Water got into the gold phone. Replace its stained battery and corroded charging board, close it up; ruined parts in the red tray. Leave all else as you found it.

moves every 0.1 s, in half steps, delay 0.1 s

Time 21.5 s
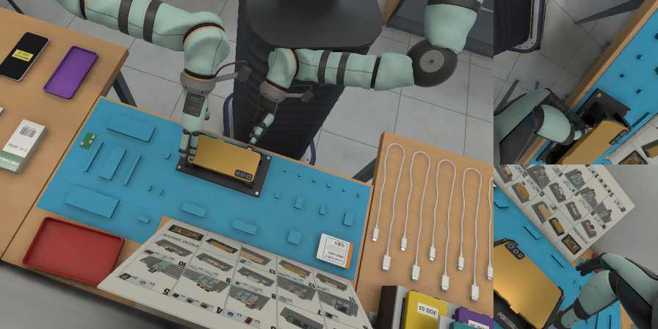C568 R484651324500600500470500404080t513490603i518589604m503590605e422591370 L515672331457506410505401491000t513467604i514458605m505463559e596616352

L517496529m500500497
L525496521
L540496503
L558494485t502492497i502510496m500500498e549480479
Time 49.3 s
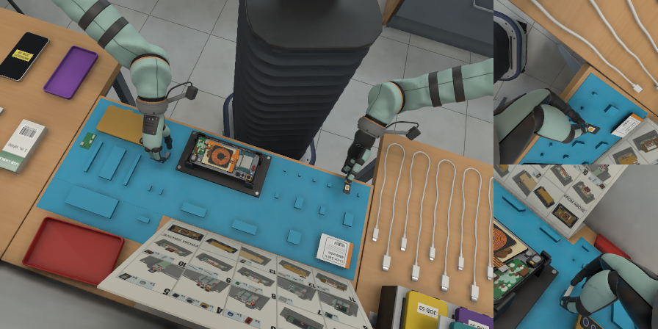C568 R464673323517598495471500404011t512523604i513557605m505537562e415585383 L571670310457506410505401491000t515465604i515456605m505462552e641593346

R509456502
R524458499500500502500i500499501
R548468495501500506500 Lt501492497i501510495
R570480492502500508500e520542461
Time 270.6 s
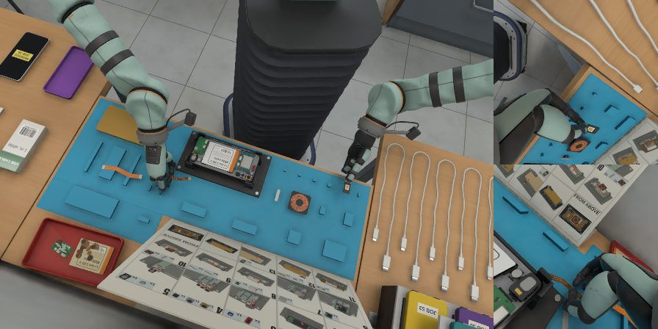C568 R466681310522598496481500402000t515530590i515549591m506537562e420599383 L572670310457506410505401491000t514465604i515456605m505462552e641593346

hold
R498498502502502498500
hold
R500498500500500498500
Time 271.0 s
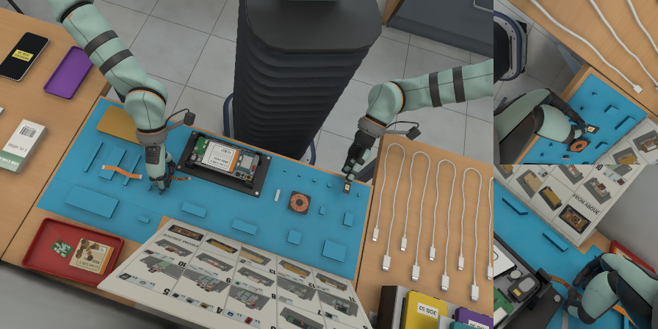C568 R466681310523597496480501402000t515530590i515549591m506537562e420599383 L572670310457506410505401491000t514465604i515456605m505462552e641593346

Rt499500501
R500498500500500498500
hold
R500498500500500498500t500500501
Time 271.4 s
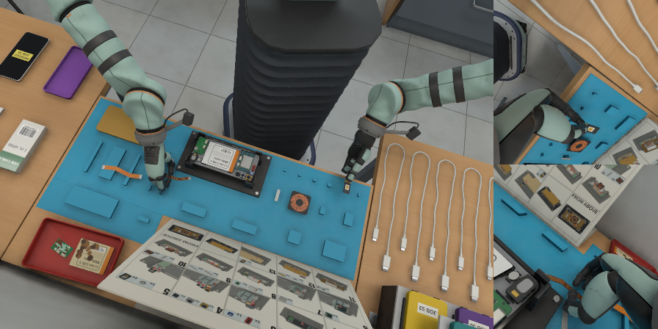C568 R466681310525597496480501402001t514529591i515549591m506537562e420599383 L572670310457506410505401491000t514465604i515456605m505462552e641593346

hold
R500498502500500498500
R500498502499502496500t500501500
hold
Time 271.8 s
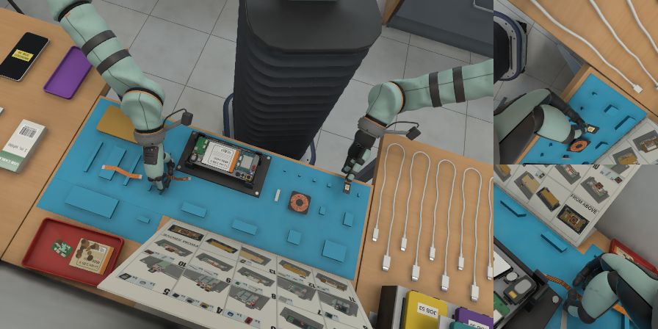C568 R466681310526596496480501402000t515530591i515549591m506537562e419599383 L572670310457506410505401491000t514465604i515456605m505462552e641593346

R500498500500500498500
hold
R502496502500500498500
R502496502
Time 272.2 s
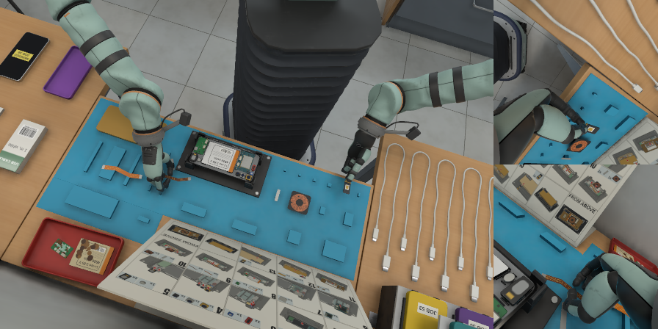C568 R466681309528596496479502402000t515530591i515549591m506537562e419598383 L572670310457506410505401491000t514465604i515456605m505462552e641593346

R500496502500500498500
R500496502500500498500
R500496502500500498500t500500499
R500496502500500498500
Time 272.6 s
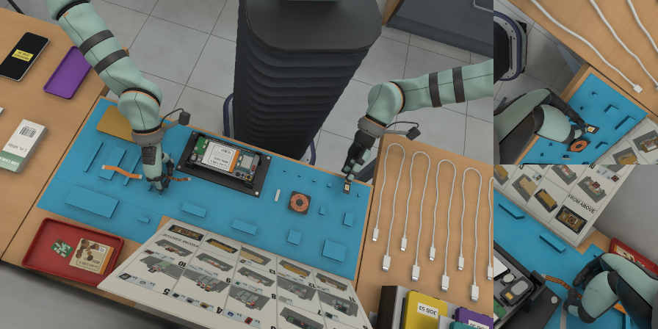C568 R466681309529595496479502402000t515530591i515549591m506537562e419598384 L571670310457506410505401491000t514465604i515456605m505462552e641593346

R502496500500502498500
R502498500500502498500
R500498502500500498500
R500496502500500498500
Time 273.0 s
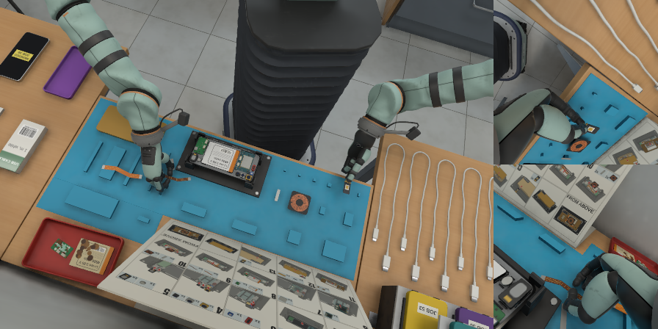C568 R466681309531595495478502402000t515530590i515549591m506537562e419598384 L571670310457506410505401491000t514465604i515456605m505462552e641593346

R500498502500500498500
R500500502
R502500502
R502500502
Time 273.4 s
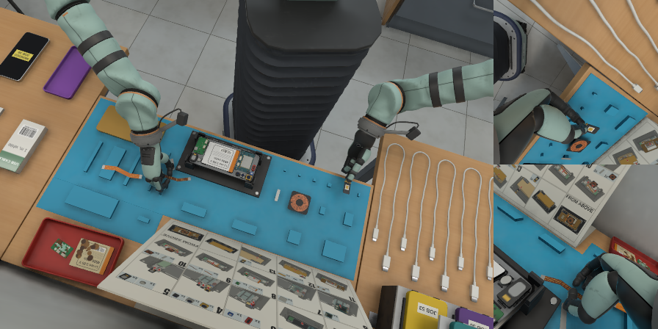C568 R466681309532595495479502402000t515531590i515549591m506537562e419599384 L571670310457506410505401491000t514465604i515456605m505462552e641593346

Rt500499501
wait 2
Ri500500501
R500498502498500500500t500499502
hold
R503498503498500500500
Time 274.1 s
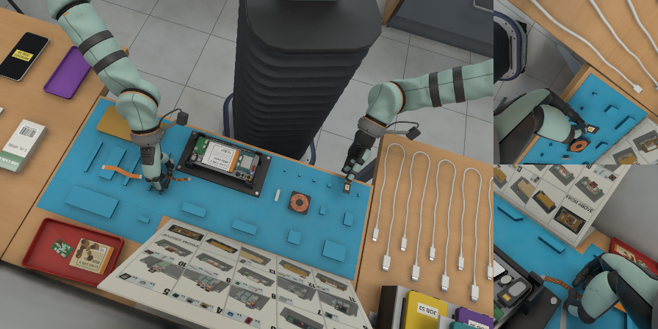C568 R466681309532595494479501402000t515531590i515548592m506537562e419599384 L572670310457506410505401491000t514465604i515456605m505462552e641593346

hold
R503498503498500500500
R503498503496498501500t500498502
hold
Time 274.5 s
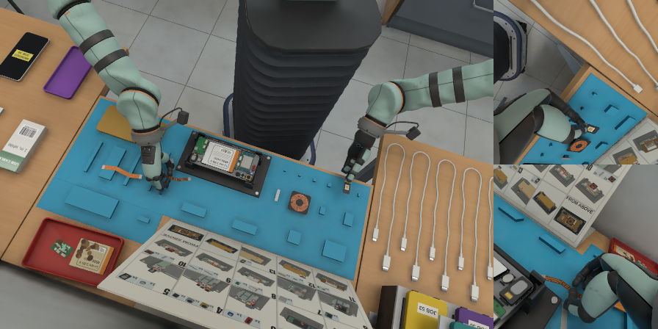C568 R466681309532595493479499402000t515531590i515549592m506537562e419599385 L571670310457506410505401491000t514465604i515456605m505462552e641593346

R500498502498500500500t500497501
R500498502498500500500t500497501
R501496504498500500500
R501496504496500501500
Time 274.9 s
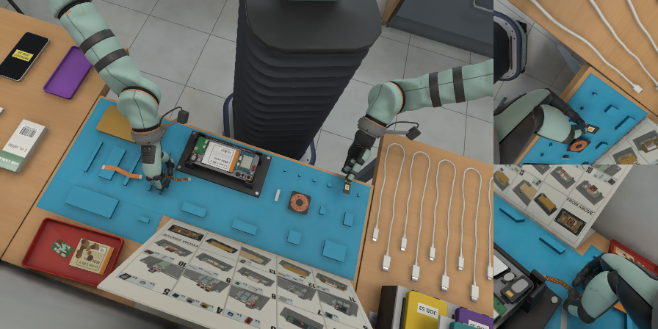C568 R466681310532595492480498402001t515529591i515549592m506537562e419600386 L572670310457506410505401491000t514465604i515456605m505462552e641593346

Rt500499500
R503496503t499500500
R503496503498500500500t500501499
hold
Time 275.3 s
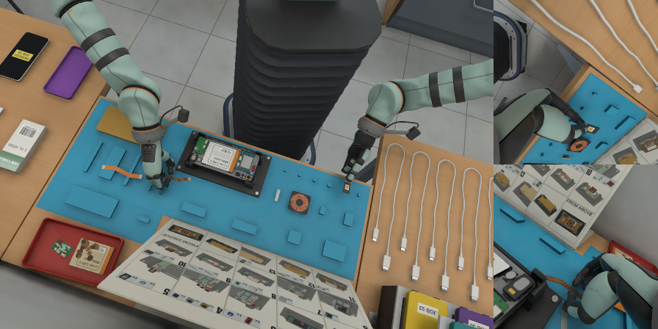C568 R466680310531595490480497402001t514529591i515549592m506537562e419600387 L571670310457506410505401491000t514465604i515456605m505462552e641593346

R502498502498500500500
R502500502
R500502502
R500502500
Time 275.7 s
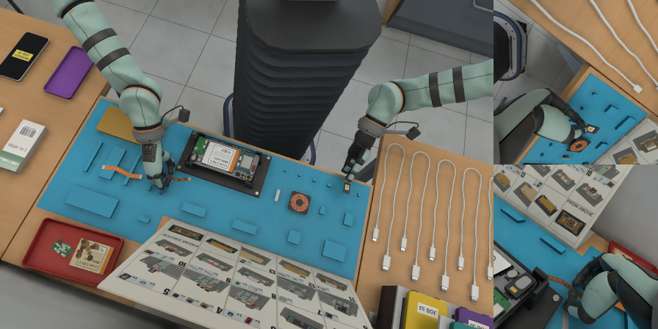C568 R466681310531594489480496402000t515530590i515549592m506537562e419601388 L572670310457506410505401491000t514465604i515456605m505462552e641593346

hold
Ri500501500
hold
Rt499501501
Rt500502501i500497500
R500502500500498500500t499504501i500495500
R500502500502498500500t500504501
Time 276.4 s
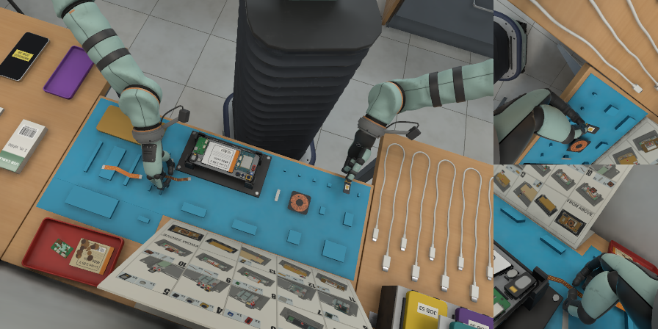C568 R466681310531594489480496402000t515531590i516548592m506537562e420601387 L572670310457506410505401491000t514465604i515456605m505462552e641593346

Rt499499501i500499500
Rt500501499i501498498m500500499
Rt500504498i501495497m500500497
R500504502t500505498i501495497
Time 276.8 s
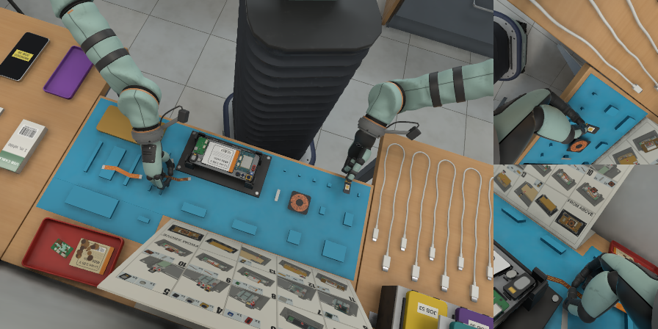C568 R466681310531594491481497402000t515531590i516546592m506537562e419601387 L572670310457506410505401491000t514465604i515456605m505462552e641593346

Rt500505498m500500497
Rm500500497
hold
Rm500500497
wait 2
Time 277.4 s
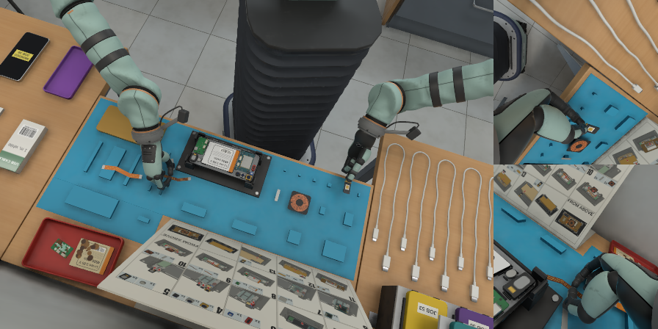C568 R466681310531594491481497402000t515531590i516546592m506537556e419601387 L572670310457506410505401491000t514465604i515456605m505462552e641593346

R500500500m500500498
R500498500m500500498
R500496502t500504499i501496498
Rm500501498
R502494502t499503499i500497499m500501500
